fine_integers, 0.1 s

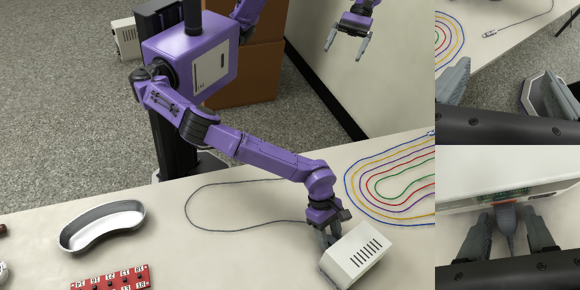R 757 -218 823, 49 -14 -86, -27 -96 1, 45. L 494 240 1111, 10 -75 -65, -99 -15 3, 94. Base. Camera 782 -755 1672, -44 53 -73, 77 64 0
75697,-21777,82328,29349,-3940,7943,4454,49421,24039,111083,18586,-15766,8270,9400,0,0,0

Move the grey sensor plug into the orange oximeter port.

75604,-21797,82391,29340,-3953,7948,5115,49379,24021,111110,18585,-15770,8277,9400,-1,1,1
